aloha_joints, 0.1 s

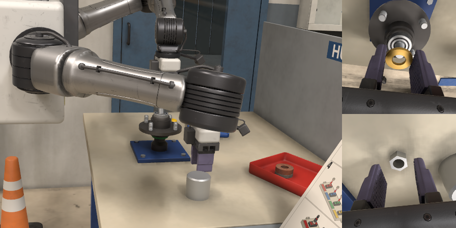R joints 89 43 -104 121 82 -78 78, 425 -164 44, 0 0 -100, 0 -100 0, 40. L joints 114 22 -106 123 105 -73 97, 367 30 179, 1 0 -100, 0 -100 0, 35. Torso joints 294. Base. Camera 89 -1163 471, 23 93 -28, 97 -23 6
[1.988, 0.378, -1.846, 2.155, 1.836, -1.271, 1.687, 0.37, 1.550, 0.759, -1.809, 2.115, 1.423, -1.362, 1.369, 0.43, 0.294, 0.000, 0.000, 0.000]

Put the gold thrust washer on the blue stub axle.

[1.973, 0.365, -1.853, 2.183, 1.816, -1.253, 1.727, 0.01, 1.550, 0.757, -1.814, 2.116, 1.419, -1.358, 1.374, 0.43, 0.293, 0.000, 0.000, 0.000]
